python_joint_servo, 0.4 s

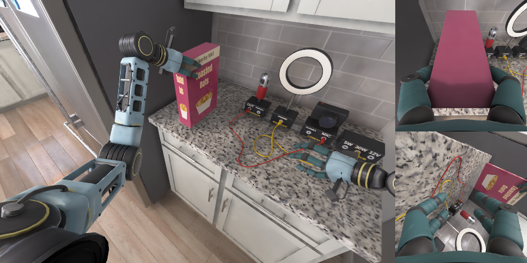R joints 23 25 -11 103 70 -71 -68, 562 -111 138, 44 76 -48, -21 61 77, 49, tips 19 -33 131, 19 33 131, -19 33 131, -19 -33 131. L joints 49 21 7 92 34 -87 75, 669 334 302, 83 -22 -52, -25 -97 0, 63, tips 19 40 131, 19 -40 131, -19 -40 131, -19 40 131. Torso joints 764. Base. Camera 131 37 554, 66 31 -68, 43 -90 0
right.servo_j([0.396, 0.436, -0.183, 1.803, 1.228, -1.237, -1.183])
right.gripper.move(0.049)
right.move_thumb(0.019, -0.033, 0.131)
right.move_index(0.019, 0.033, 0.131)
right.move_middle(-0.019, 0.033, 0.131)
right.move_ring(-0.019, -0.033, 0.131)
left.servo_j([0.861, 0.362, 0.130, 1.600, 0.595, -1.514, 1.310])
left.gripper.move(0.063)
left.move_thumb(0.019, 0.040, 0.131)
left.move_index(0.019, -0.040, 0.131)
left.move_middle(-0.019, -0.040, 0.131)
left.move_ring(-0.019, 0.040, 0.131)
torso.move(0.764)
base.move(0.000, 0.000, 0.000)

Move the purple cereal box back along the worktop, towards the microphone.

right.servo_j([0.394, 0.436, -0.183, 1.805, 1.228, -1.237, -1.183])
left.servo_j([0.795, 0.272, 0.054, 1.818, 0.502, -1.550, 1.461])
left.gripper.move(0.048)
left.move_thumb(0.019, 0.023, 0.129)
left.move_index(0.019, -0.013, 0.126)
left.move_middle(-0.019, -0.016, 0.127)
left.move_ring(-0.019, 0.016, 0.127)
